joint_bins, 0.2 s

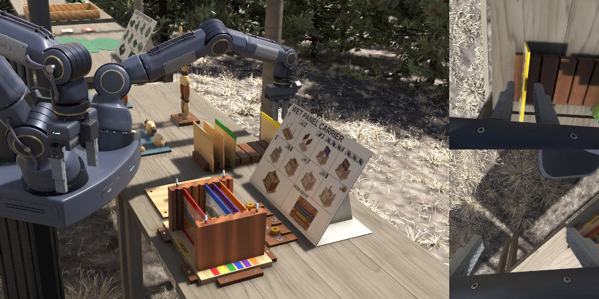R joints -15 -17 -28 115 -28 77 -7, 269 -371 1141, 0 0 -100, 0 100 0, 110. L joints 25 60 -46 43 26 72 78, 508 608 940, 0 0 -100, -77 -64 0, 24. Torso joints 591. Base. Camera 800 -1221 1629, -24 88 -41, 96 27 2

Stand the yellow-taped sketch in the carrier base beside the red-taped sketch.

128 128 128 128 128 128 128 255 130 133 130 129 129 121 127 56 128 128 128 128
